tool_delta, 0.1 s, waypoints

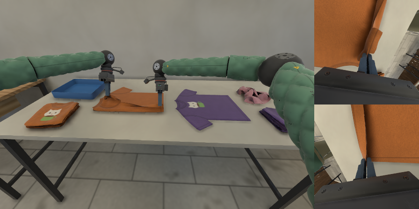R 17 392 630, -1 90 -43, 3 43 90, 5. L -297 352 681, -1 90 -43, -3 -43 -90, 3. Base. Camera 442, 0 53 85, 100 0 0

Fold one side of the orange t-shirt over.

R500514502513500500502 L498456507487500500498
